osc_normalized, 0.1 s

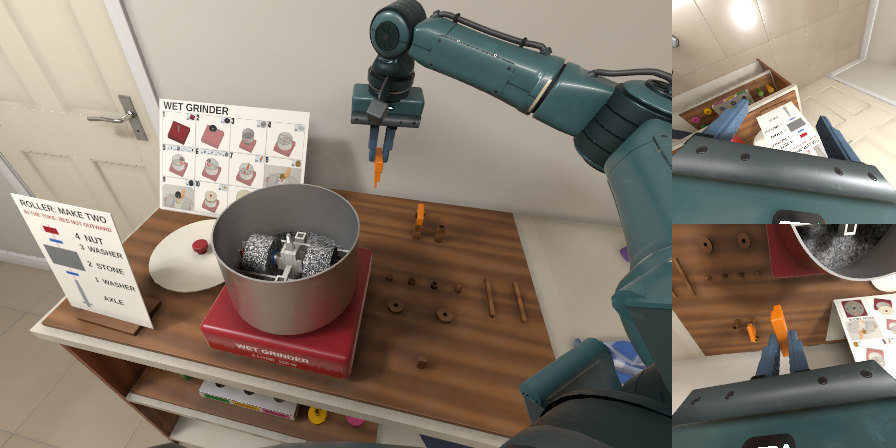R 539 -350 1138, 14 -5 -99, 52 85 3, 13. L 408 342 1215, 43 11 -90, 85 30 44, 96. Base. Camera 104 -38 1431, 67 -34 -66, -46 -89 0

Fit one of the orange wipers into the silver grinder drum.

[-0.008, 0.156, 0.051, 0.006, -0.002, 0.017, 0.99, 0.000, 0.000, 0.000, 0.000, 0.000, 0.000, -0.74, 0.000, 0.000, 0.000]
